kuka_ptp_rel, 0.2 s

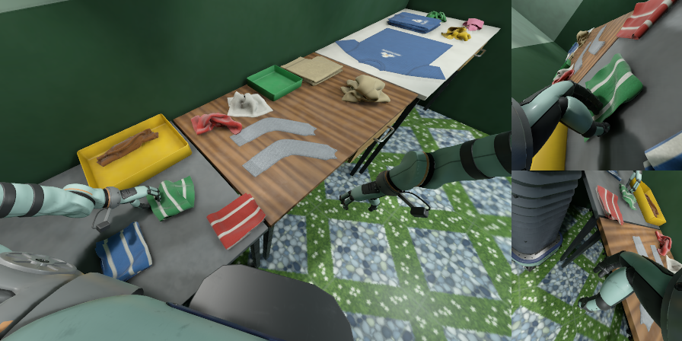R joints 111 52 -144 105 -23 20 88, 423 -209 853, 0 -24 -97, 2 97 -24, 53, tips 13 7 104, 18 72 106, 3 72 105. L joints 14 101 -69 106 39 23 19, 308 452 799, 13 -9 -99, -82 55 -16, 25, tips 9 -17 104, 17 -57 105, 4 -52 106. Torso joints 265. Base. Head 14 49. Camera 120 21 1382, 56 16 -81, 25 -97 -2

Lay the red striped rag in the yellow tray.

R: GRIP(53.0)
L: PTP_REL {A1 -0.02, A2 0.94, A3 0.07, A4 0.70, A5 0.05, A6 0.18, A7 0.21}
L: GRIP(24.7)
